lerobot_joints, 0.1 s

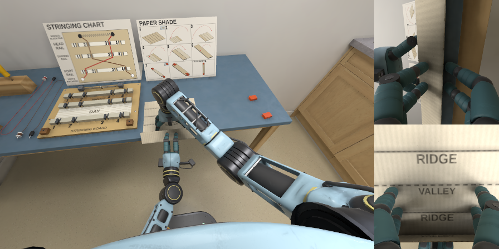R joints 39 -10 -36 74 12 -106 129, 512 10 875, 12 0 -99, -1 -100 0, 112, tips 19 -66 131, 19 66 131, -19 65 131, -19 -65 131. L joints -26 -8 -31 98 49 26 -66, 447 12 870, 100 -9 0, 0 0 -100, 24, tips 19 20 131, 19 -20 131, -19 -22 131, -19 20 131. Torso joints 715. Base. Camera 123 -10 1406, 58 -8 -81, -13 -99 0
{"right_j1.pos": 39.1, "right_j2.pos": -9.6, "right_j3.pos": -36.1, "right_j4.pos": 74.3, "right_j5.pos": 11.9, "right_j6.pos": -105.6, "right_j7.pos": 129.2, "right_grip.pos": 100, "right_thumb_x.pos": 18.6, "right_thumb_y.pos": -65.9, "right_thumb_z.pos": 131.1, "right_index_x.pos": 18.6, "right_index_y.pos": 65.8, "right_index_z.pos": 131.2, "right_middle_x.pos": -18.6, "right_middle_y.pos": 65.4, "right_middle_z.pos": 131.4, "right_ring_x.pos": -18.6, "right_ring_y.pos": -65.5, "right_ring_z.pos": 131.1, "left_j1.pos": -25.5, "left_j2.pos": -7.6, "left_j3.pos": -31.0, "left_j4.pos": 98.2, "left_j5.pos": 49.0, "left_j6.pos": 26.2, "left_j7.pos": -66.0, "left_grip.pos": 21, "left_thumb_x.pos": 18.6, "left_thumb_y.pos": 20.0, "left_thumb_z.pos": 131.5, "left_index_x.pos": 18.6, "left_index_y.pos": -19.8, "left_index_z.pos": 131.3, "left_middle_x.pos": -18.6, "left_middle_y.pos": -21.6, "left_middle_z.pos": 131.1, "left_ring_x.pos": -18.6, "left_ring_y.pos": 19.8, "left_ring_z.pos": 131.3, "t1.pos": 715.5, "forward.pos": 0.0, "left.pos": 0.0, "turn_left.pos": 0.0}

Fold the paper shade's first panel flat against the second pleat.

{"right_j1.pos": 39.5, "right_j2.pos": -9.8, "right_j3.pos": -36.1, "right_j4.pos": 72.8, "right_j5.pos": 12.0, "right_j6.pos": -105.4, "right_j7.pos": 129.0, "right_grip.pos": 100, "right_thumb_x.pos": 18.6, "right_thumb_y.pos": -65.8, "right_thumb_z.pos": 131.2, "right_index_x.pos": 18.6, "right_index_y.pos": 65.7, "right_index_z.pos": 131.2, "right_middle_x.pos": -18.6, "right_middle_y.pos": 56.4, "right_middle_z.pos": 134.4, "right_ring_x.pos": -18.6, "right_ring_y.pos": -54.6, "right_ring_z.pos": 134.4, "left_j1.pos": -25.1, "left_j2.pos": -7.4, "left_j3.pos": -30.9, "left_j4.pos": 97.6, "left_j5.pos": 49.1, "left_j6.pos": 26.4, "left_j7.pos": -65.6, "left_grip.pos": 11, "left_thumb_x.pos": 18.6, "left_thumb_y.pos": 14.0, "left_thumb_z.pos": 131.5, "left_index_x.pos": 18.6, "left_index_y.pos": -13.8, "left_index_z.pos": 131.3, "left_middle_x.pos": -18.6, "left_middle_y.pos": -21.0, "left_middle_z.pos": 131.3, "left_ring_x.pos": -18.6, "left_ring_y.pos": 13.8, "left_ring_z.pos": 131.3, "t1.pos": 715.0, "forward.pos": 0.0, "left.pos": -0.1, "turn_left.pos": 0.0}
